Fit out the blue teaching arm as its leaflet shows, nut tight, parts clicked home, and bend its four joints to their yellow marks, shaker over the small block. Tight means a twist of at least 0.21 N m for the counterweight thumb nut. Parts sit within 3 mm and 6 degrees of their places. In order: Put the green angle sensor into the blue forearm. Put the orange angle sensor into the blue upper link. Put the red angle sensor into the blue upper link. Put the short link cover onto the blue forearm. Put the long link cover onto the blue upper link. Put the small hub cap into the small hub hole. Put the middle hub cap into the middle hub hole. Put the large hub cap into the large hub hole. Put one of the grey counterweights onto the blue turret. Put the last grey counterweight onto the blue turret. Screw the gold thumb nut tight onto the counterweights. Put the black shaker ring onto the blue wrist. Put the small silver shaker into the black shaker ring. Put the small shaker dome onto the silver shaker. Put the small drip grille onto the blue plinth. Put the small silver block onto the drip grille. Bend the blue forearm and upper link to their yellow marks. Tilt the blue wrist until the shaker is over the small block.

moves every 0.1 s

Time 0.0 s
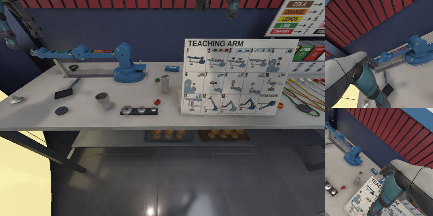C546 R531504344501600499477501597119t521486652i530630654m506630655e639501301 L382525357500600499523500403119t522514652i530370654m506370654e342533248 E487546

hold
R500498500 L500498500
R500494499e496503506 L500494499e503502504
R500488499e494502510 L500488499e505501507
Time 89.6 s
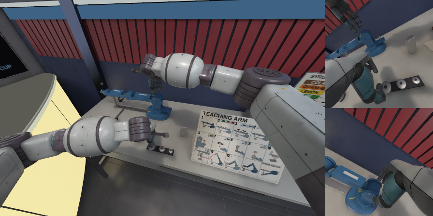C538 R488597417499600502531498595054t521521653i530595654m505596654e579542329 L485636343500600499499499400023t524472633i525412635m508446593e370590299 E503539

R550484475498502500500 L545523483500499501500i500501500e544528519
R550482476498502500500 L538518486t500497499i500502499m500500499e538522514
R550484475498502500500 L530515487t500499500i500501500m501500500e530518510
R550484475498502499500 L521512491i500501500e521513506
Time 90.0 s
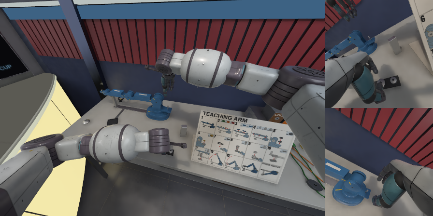C538 R508590407499600502533499594054t521521653i530595654m505596654e600539322 L501643337499600499499499400021t524471633i525414635m508446593e386600305 E503539

R550485474499502499500 L514511494t500499501i500499501
R550485475499502500500e545493473 L508512498i500499500
R551488475498503500500e544494471 L505514498t500499500m499500500
R552489475e541495470 L502509499
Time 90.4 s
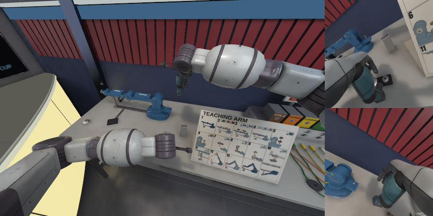C538 R529584397499600501536499593054t521521653i530595654m505596654e619537311 L506649335499600499499499400020t524470633i525413635m509446593e390603306 E503539

R551491474499502500500e541496467
R551492474499502500500e541497464
R552493474499502500500e538498463
R552494474499502500500e536499461
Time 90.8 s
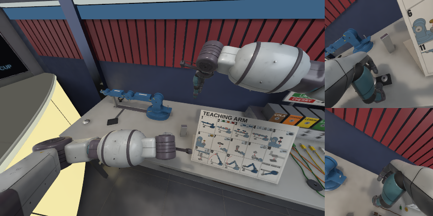C538 R550581386499600501539499592054t521521653i530595654m505596654e636536296 L506649335500600499499499400020t524470633i525413635m508446593e390604306 E503539

R552496474499502500500e535501459
R552497475499502500500e533501457 L500500500
R552500474499502499500e532504455
R552498474499503500500e529503454
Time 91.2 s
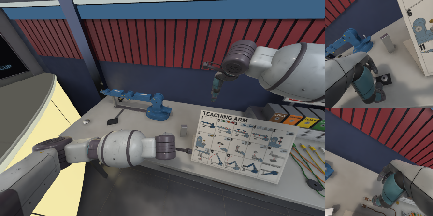C538 R572579375499600501542499591054t521521653i530595654m505596654e651536278 L506649335500600499499499400020t524470633i525413635m508446593e390604305 E503539

R552501474e527502452
R552500475499502500500e525501450
R551500474499502500500
R551500474500502500500
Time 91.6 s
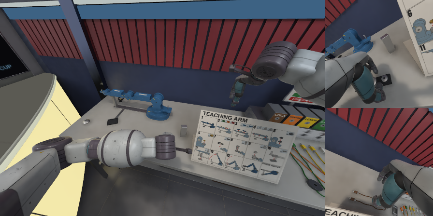C538 R593579365499600500544500590054t521521653i530595654m505596654e662538257 L506649335500600499499499400020t524470633i525413635m508446593e390604306 E503539

R551501474500502500500
R552500474499503499500
R552499474
R552500474499502500500
